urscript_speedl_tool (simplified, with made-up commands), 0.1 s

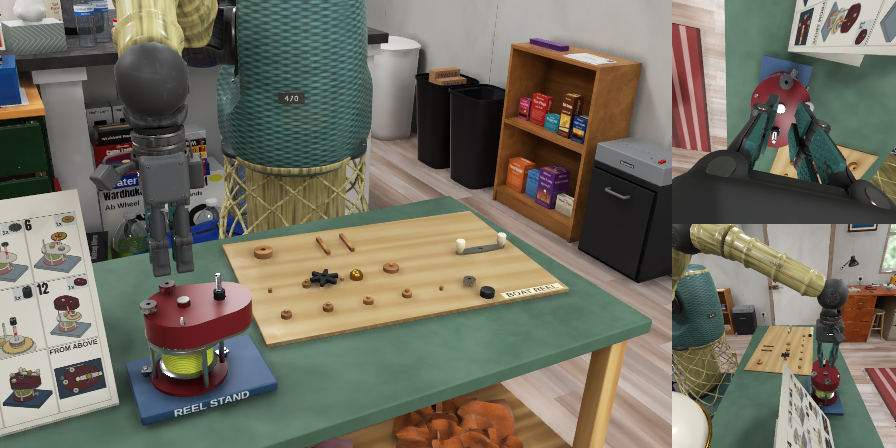R -209 422 801, 1 100 0, -35 0 94, 24. Camera 631, 1 42 91, 100 -2 0

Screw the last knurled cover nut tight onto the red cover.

speedl(in_tool([-0.230, 0.026, -0.013, 0.00, 0.01, -0.70]), a=5)
rq_move(201)
